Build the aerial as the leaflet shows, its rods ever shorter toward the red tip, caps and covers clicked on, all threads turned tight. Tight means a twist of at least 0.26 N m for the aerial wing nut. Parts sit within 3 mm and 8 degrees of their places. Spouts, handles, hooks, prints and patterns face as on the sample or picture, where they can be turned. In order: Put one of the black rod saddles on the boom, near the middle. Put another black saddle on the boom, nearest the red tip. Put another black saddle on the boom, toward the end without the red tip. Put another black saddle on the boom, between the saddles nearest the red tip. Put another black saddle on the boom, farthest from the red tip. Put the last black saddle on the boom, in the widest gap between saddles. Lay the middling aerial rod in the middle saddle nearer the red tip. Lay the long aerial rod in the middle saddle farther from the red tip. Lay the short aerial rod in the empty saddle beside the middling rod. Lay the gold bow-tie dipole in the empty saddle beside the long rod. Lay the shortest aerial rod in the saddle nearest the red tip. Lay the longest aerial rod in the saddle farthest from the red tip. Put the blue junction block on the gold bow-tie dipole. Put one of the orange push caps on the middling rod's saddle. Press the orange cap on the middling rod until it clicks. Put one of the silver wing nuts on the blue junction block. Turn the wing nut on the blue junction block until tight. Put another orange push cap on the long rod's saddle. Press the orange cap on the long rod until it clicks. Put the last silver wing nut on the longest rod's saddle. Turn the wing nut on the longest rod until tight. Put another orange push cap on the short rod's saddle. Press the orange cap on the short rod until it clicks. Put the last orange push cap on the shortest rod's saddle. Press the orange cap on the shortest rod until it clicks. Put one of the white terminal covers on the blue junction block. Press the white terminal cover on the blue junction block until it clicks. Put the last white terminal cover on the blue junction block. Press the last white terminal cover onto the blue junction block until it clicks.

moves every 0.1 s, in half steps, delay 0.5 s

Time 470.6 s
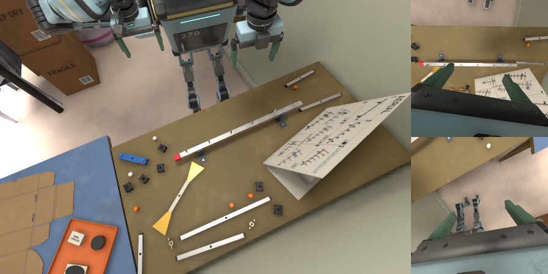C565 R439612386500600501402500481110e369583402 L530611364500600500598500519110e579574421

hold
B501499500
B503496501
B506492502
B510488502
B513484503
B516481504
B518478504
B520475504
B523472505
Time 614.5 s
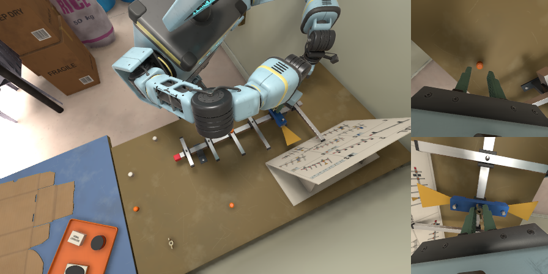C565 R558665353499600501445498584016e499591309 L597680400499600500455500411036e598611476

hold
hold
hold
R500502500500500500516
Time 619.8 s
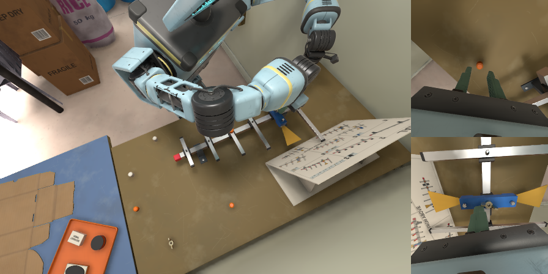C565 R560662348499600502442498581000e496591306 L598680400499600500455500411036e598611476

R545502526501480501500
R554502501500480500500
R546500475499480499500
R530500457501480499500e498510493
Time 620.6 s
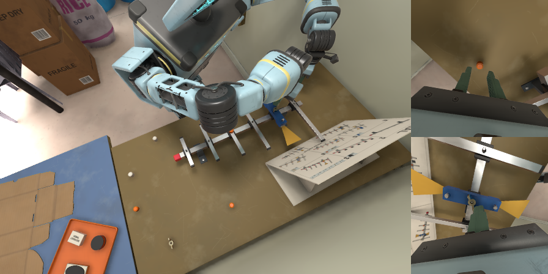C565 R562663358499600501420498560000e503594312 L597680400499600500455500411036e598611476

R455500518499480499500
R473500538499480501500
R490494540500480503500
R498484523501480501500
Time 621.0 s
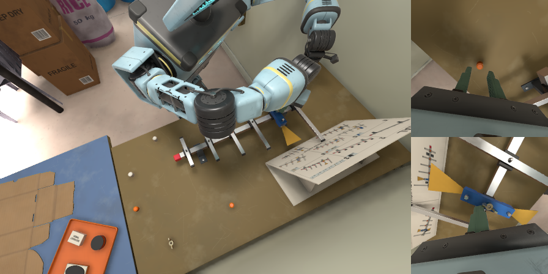C565 R561663348499600502412498547000e497594306 L598680400499600500455500411036e598611476

R510480507500480500500
R530488495500480500500
R532498495500486500540
R517502497500494500540
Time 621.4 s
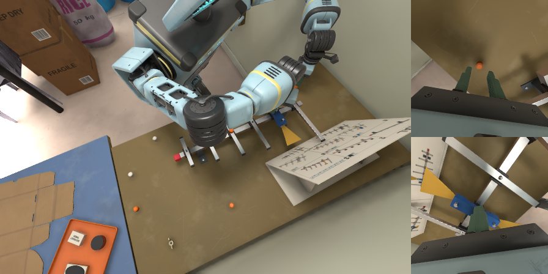C565 R553662352499600501406499533000e496593305 L597680400499600500455500411036e598611476

R504500498500498500540
R499500499500500500529
hold
hold
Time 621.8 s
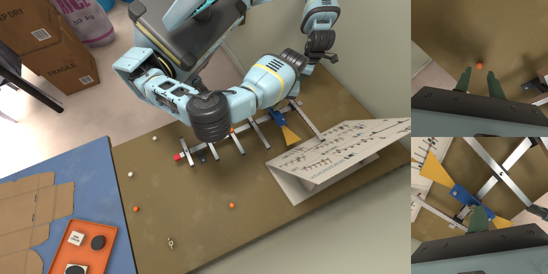C565 R558660353499600501402499518000e498594307 L597680400499600500455500411036e598611476

R500508500
R500522500
R500530500
R500524500
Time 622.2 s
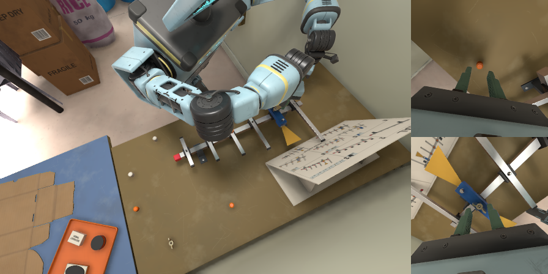C565 R558660353499600501401499517042e498594307 L597680400499600500455500411036e598611476

R500512500
hold
hold
R501500499500500500460
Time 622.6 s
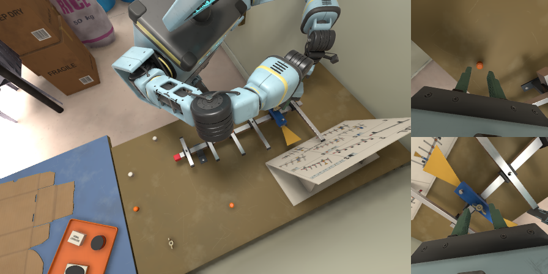C565 R558664353499600501402499517042e499596307 L597680400499600500455500411036e598611476

R501500499500500500460
R500500500500500500463
hold
hold
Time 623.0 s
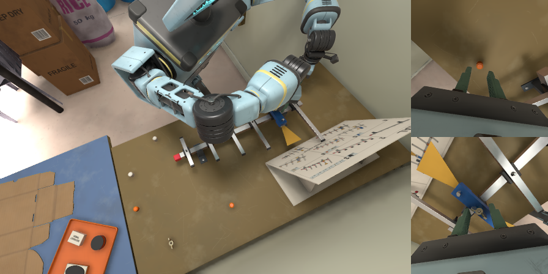C565 R558665353499600501401499517042e499597307 L597680400499600500455500411036e598611476

hold
hold
hold
R499500501500542500500e499486504
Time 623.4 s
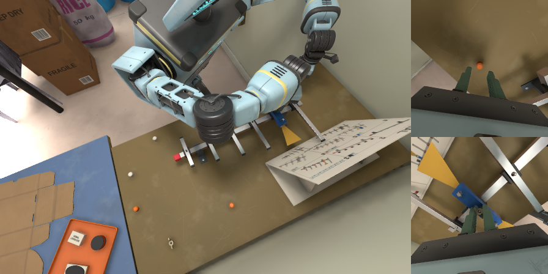C565 R558665353499600501402499517015e499597307 L598680400499600500455500411036e598611476

R500500500500586500500
R500500500500600500500
R500500500500602500500e499478510
R500500500500602500500
R500498500500596500500
R500498500500560500500
R500498500500524500500
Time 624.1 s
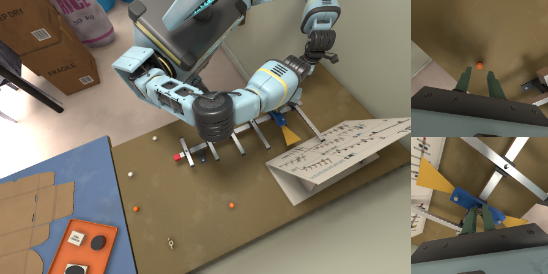C565 R558665353499600501417498555015e499594308 L597680400499600500455500411036e598611476

hold
hold
hold
hold
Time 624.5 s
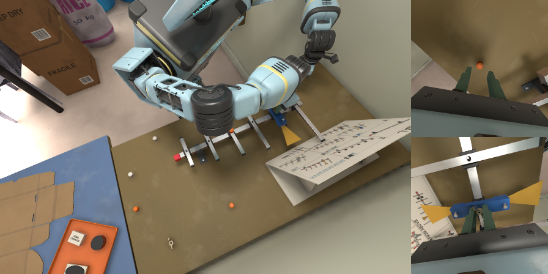C565 R558665353499600501471498596015e499591309 L598680400499600500455500411036e598611476

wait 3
R500498500500536500500
R500498500500566500500e499480510
R500498500500552500500
hold
hold
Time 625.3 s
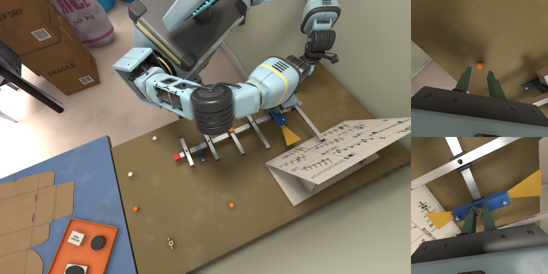C565 R558665353499600502475498597015e499590309 L598680400499600500455500411036e598611476

hold
R500498500500504500520
hold
hold
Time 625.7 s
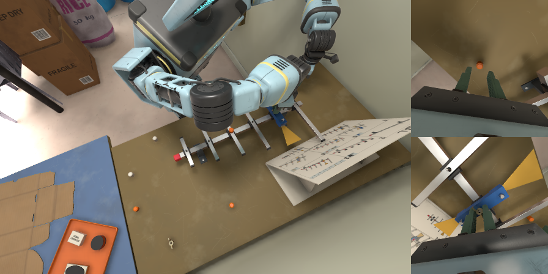C565 R558665353499600502505498600016e498588310 L598680400499600500455500411036e598611476

hold
R500500500
hold
hold
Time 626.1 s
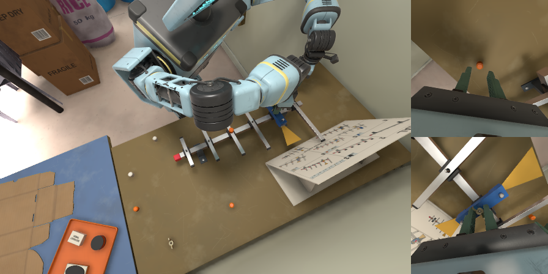C565 R558665353499600502506498600036e498588311 L597680400499600500455500411036e598611476

hold
hold
R500502500
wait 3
L500518500
L500536500
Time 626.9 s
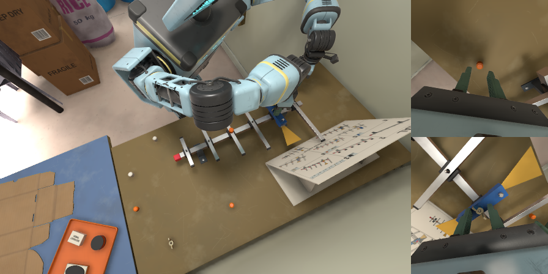C565 R558665353499600502507498600036e498588311 L597680400499600500455500411036e598611476

L500544500501500499500
L500542500e502510486
L500534500
L500524500
L500514500
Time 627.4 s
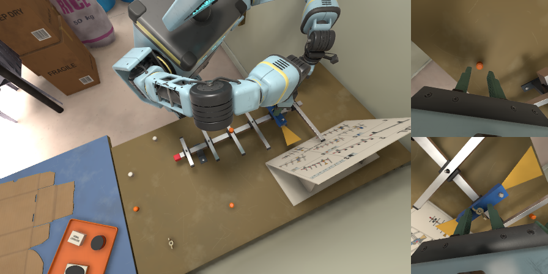C565 R558665353499600502506498600036e498588311 L597683400499600500455500411036e598612475

hold
hold
hold
L500500500500498500464
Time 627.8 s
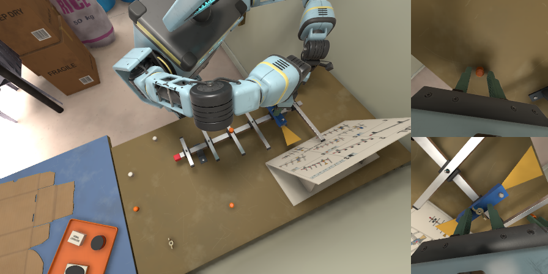C565 R558665353499600502506498600036e498588311 L597691400500600501455501411036e598615474

hold
hold
hold
hold
hold
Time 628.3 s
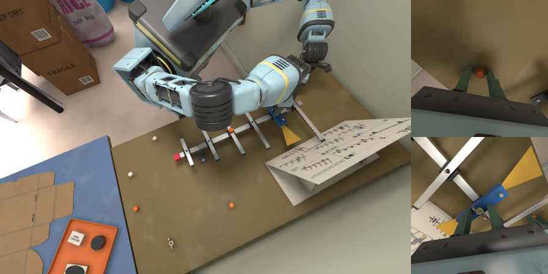C565 R558665353499600502506498600036e498588311 L597692400500600501455501410030e598615474

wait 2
R497474497500502500500 L500472500
R491448492500506500500 L497442497
R472444468500512500500 L485422486
R450458445499516501497 L474414475
R437472427500518500500e425476451 L456418459e498456465
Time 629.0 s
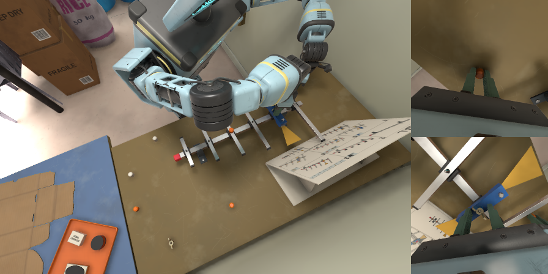C565 R558665353499600502506498600036e498588311 L597692400500600501456501410019e598615474

R431486421500518500500e417484448 L445428448e497456448
R430496420501520501500e415500447 L436440439e495462435
R429504421500520503500e415524441 L432450435e494468428
R430506420499520501500e414530446 L429460433e488470423
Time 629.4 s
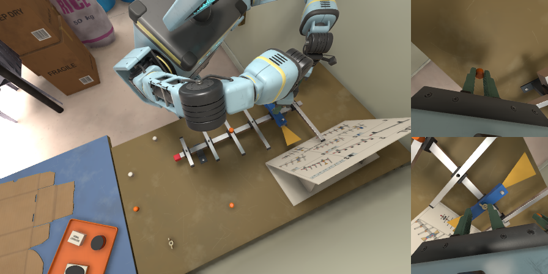C565 R553655347499600501515499599034e490582306 L595677397500600501456501410019e598609473

R430510420500518500500e411528454 L426466430
R430510420500518500500e410538459 L423474430
R431512421499518501500e410542464 L422480429
R431516421500518503500 L423490427
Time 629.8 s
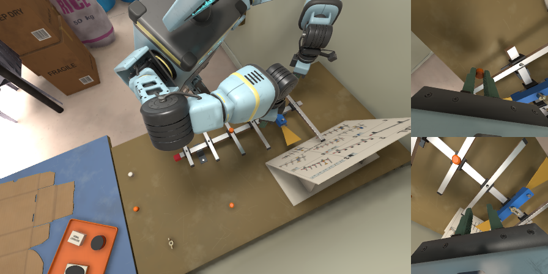C565 R537653329499600502529499596033e471583293 L581663385500600501456501410019e597600459

R431516421500520500500e412546480 L423494427
R430516423500520500500e412550485 L422502429
R431516421499518501500 L423508430
R433518423499518501500 L429518433
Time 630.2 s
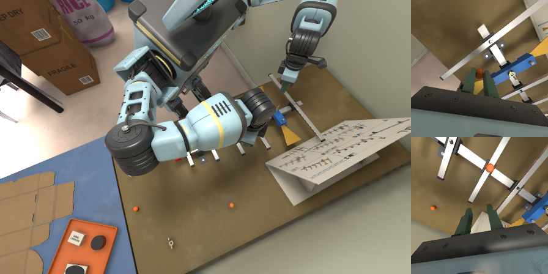C565 R522655312500600502542499591033e451591284 L565657369500600501456501410019e592595440

R433518423500520500500 L438526441
R431520421500520500500 L455530457
R431520421499518501500 L472530474
R433520423499518501500 L488520489
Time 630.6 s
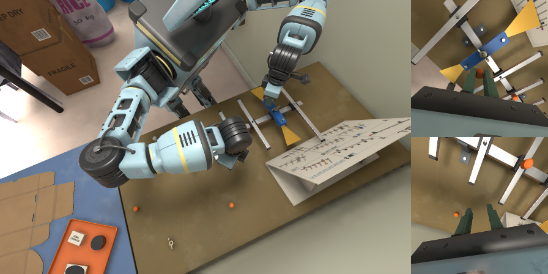C565 R507659295500600502555499584033e432601281 L548657353500600501456501410019e583594421

R433522423500520500500 L497506497
R431524421500520500500
R431524421499518501500
R433524423499518501500
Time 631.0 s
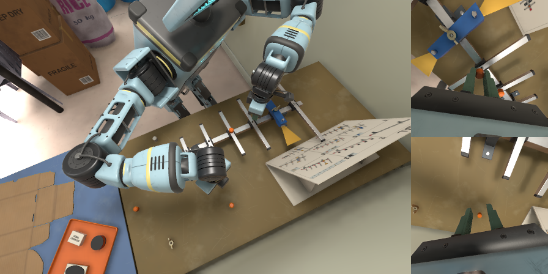C565 R492663278500600502566499575033e416609283 L537663343500600501456501410019e576598409

R433526423500520500500
R434526424500520500500
R434528424499518501500
R439530428497518500500
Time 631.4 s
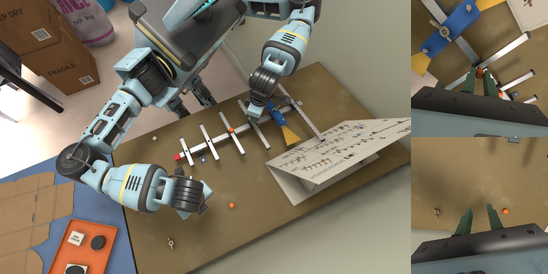C565 R477668261500600502576499564033e406615286 L537664343500600501456501410019e575598409

R445532436497516500500
R459530453500512500500
R472526468500510500500
R487516485
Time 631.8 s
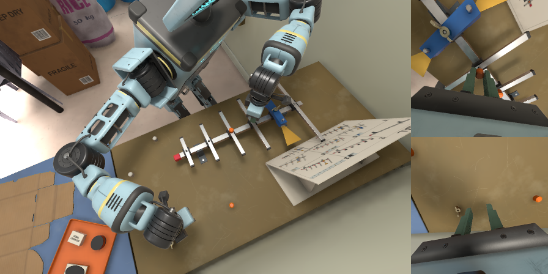C565 R463674244500600502585499553033e401618288 L537664343500600501456501410019e575598409

hold
R500500500
hold
L500502500
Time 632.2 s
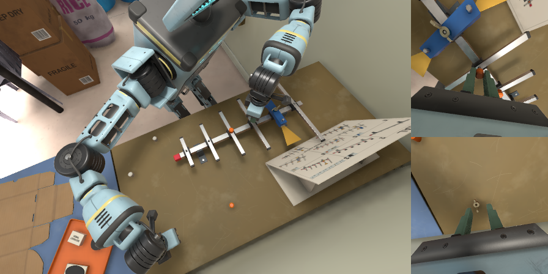C565 R453681233501600502590499543033e401619288 L537664343500600501456501410019e575598409

L500508500500502500500
L497514500
L497516500
L500514500
L500512500
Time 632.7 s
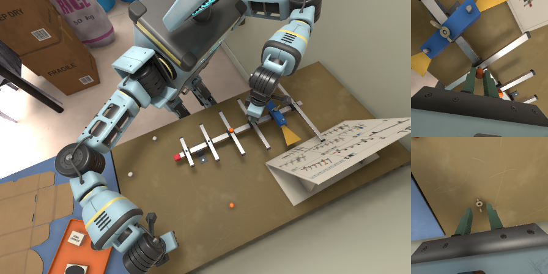C565 R453681232500600501590499543033e401619288 L537664343500600501456501410019e575598409

L500510500
L500512500
L500512500
L500508500
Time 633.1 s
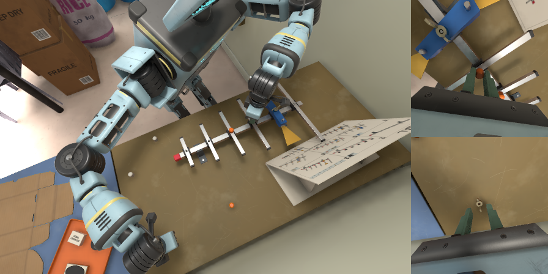C565 R453681232500600501590499543033e401619288 L537667343500600501455501411019e575600408

hold
hold
L500504500500500500510
L500504500500500500507
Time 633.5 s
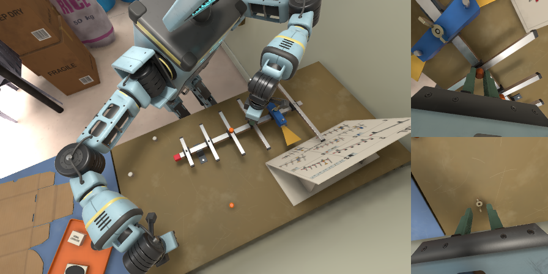C565 R453681232500600501590499543033e401619288 L536669343500600501455501411019e576601408

hold
hold
L500490500
L500470500
L500466500500500500475
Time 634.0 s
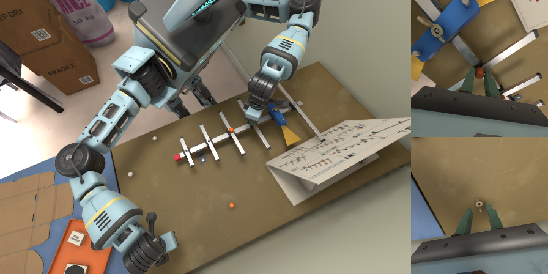C565 R453681232500600501590499543033e401619288 L536670343500600501455501411026e576601408

L500482500
hold
hold
L500502500
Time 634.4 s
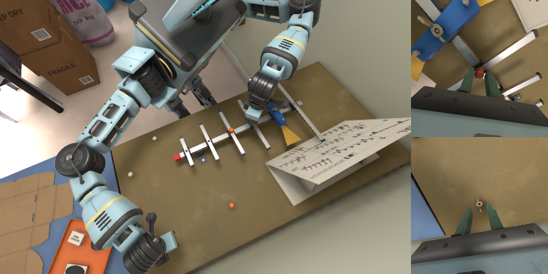C565 R453681232500600501590499543033e401619288 L537667343500600501455501411026e576600408

L500506500
L500510500
L500512500
L500508500
hold
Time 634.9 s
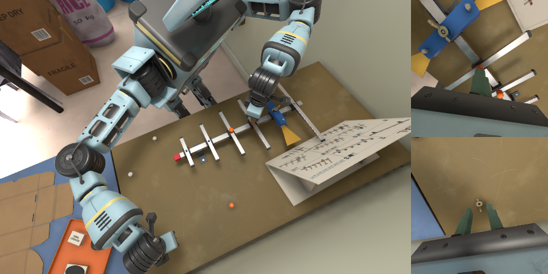C565 R453681232500600501590499543033e401619288 L537665343500600501455501411000e575599409

hold
L500514500
L500520500
L500524500
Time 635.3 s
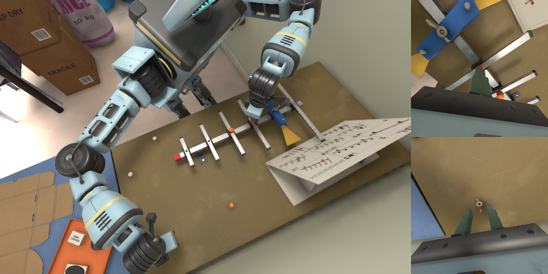C565 R453681232500600501590499543033e401619288 L537666343500600501455501411000e575599408

L500530500
L500536500501500501500
L500538500
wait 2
L500516500
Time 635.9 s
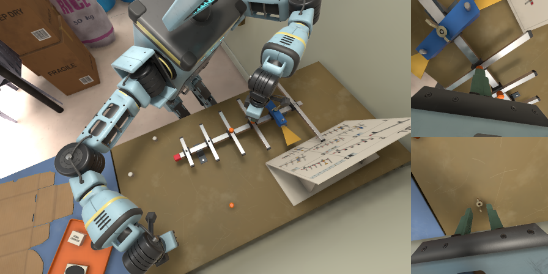C565 R453681233501600501590499543033e401619288 L537666343501600500455500411000e576600408

L500496500
L500492500
L500492500
hold
hold
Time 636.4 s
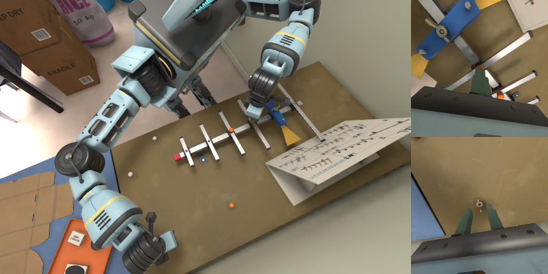C565 R452681233500600501590499543033e401619288 L537666343500600500455500411000e576600408

R500520497
R500538497499498501500
R500542497
R500538497
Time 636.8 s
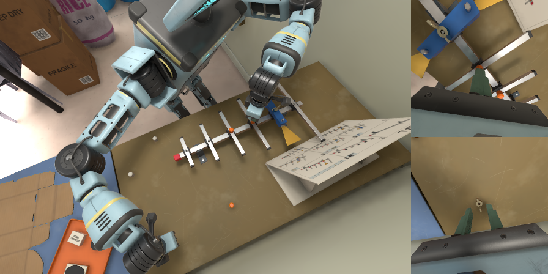C565 R453681232500600501590499543033e401619288 L537665343500600501455501411000e576599409

R500532500
R500524500
R500514500
hold
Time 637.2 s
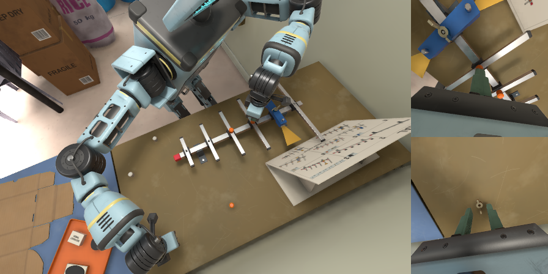C565 R453688232500600501590500544033e402620287 L537665343500600501455501411000e576599409

hold
hold
R500500500500500500467
hold
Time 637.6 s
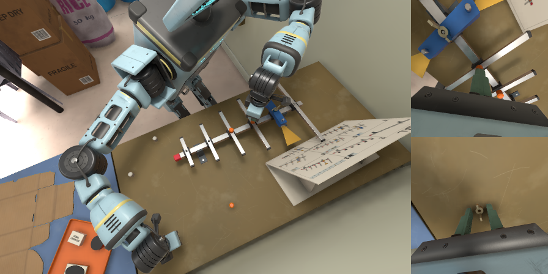C565 R453693232500600501590500544033e403620287 L537665343500600501455501411000e576599409

hold
hold
hold
hold
R501472501 L503478506
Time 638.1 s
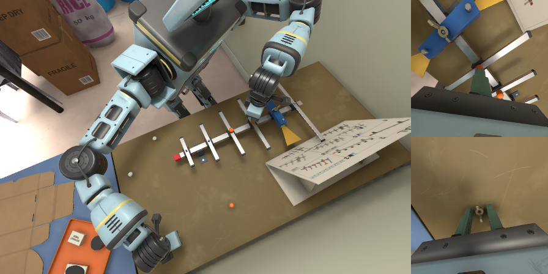C565 R453693232500600501590500544016e403620287 L537665343500600501455501411000e576599409

R506446506500496500500 L513454515
R526444528500482500500 L532452539
R548456551500470500500 L550462564500500500540
R561466563500464500500 L561470578
R563472565501464501500 L564476580e546484591
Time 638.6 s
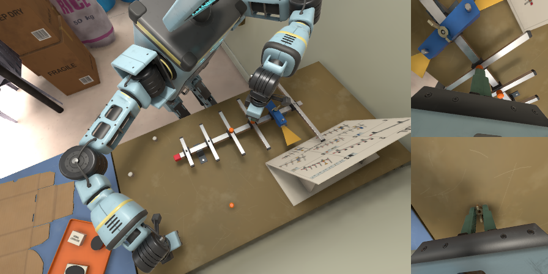C565 R453691232500600501590500544016e403620287 L537663343500600501455501411000e576598409

R565476565503464500500 L564480580e539486592
R565476565501464499500 L564482580
R564478566500464500500 L564484580
R564480566500464500500 L566484582
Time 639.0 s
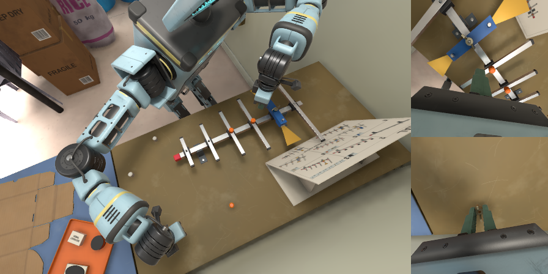C565 R462680241500600500580500560016e402619288 L547654355500600500455500411012e584594423

R565480565501464499500 L566486582
R565480565501464499500 L564488580
R564482566500464500500e548472485 L564490580e505508596
R564482566501464501500e552466486 L566490582
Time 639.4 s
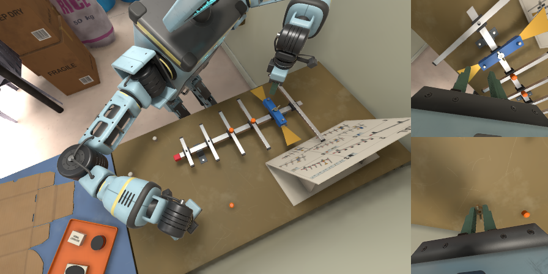C565 R476675255500600500560500580016e406618286 L561650373500600500455500411040e592592444

R565480565500464500500 L566490582
R564484566500464500500 L567492580
R564484566501464499500 L566494582
R564484566501464499500 L564498580
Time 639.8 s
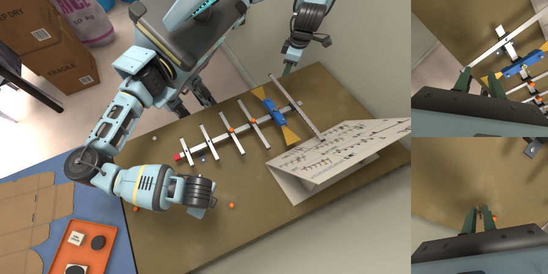C565 R490671270500600500536500593016e415614283 L575647391500600500455500411040e595595466

R564484566500464500500e573476495 L560502576e479520571
R567484566501464501500e578474499 L556506569e479518563
R565484565500464500500e579480504 L542512551
R565486565500464500500e577484506 L528518532
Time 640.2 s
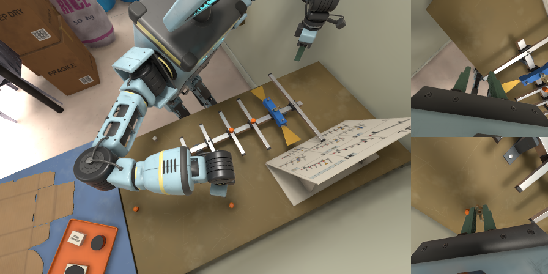C565 R504667284500600501509499600016e428609280 L590645409499600500455500411040e593599486

R565486565501464499500e580484512 L513512515
R564486566501464499500e578484516 L503504506
R565486568500464500500e584486522 L500500500
R564488566500464500500e584486527
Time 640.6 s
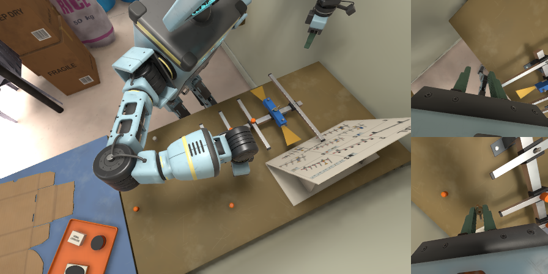C565 R518664299499600500481499598016e444605280 L601647424499600500455500411040e589604499

R565490565501464499500
R567490566501464499500
R565490568500464500500
R564490566500464500500
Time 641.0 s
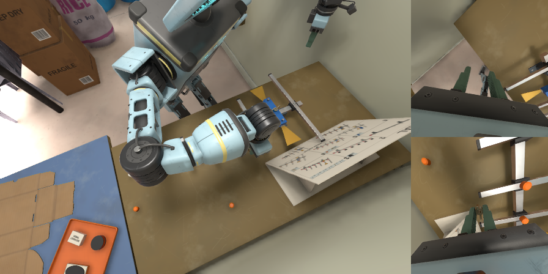C565 R532661313499600501455499589016e462601283 L603648426500600501455500411040e589605501

R565492568500464500500
R565494568500464497500
R564498566500464497500e565496556
R567498566500464500500
